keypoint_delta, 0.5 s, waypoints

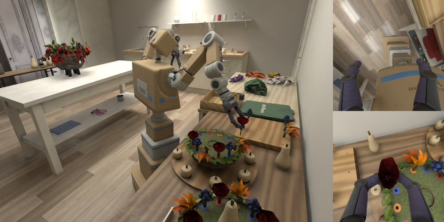R 348 459 802, 40 79 -46, -76 1 -65, 3, tips 0 -10 145, 0 9 145. L 66 333 1599, 0 100 0, 48 0 -88, 126, tips 0 75 146, 0 -74 147. Base. Camera 648, -2 42 91, 100 4 0

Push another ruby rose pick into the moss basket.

R463515468494500493500500500t500510495i500485494 L500500500501500500501500500 B500500500
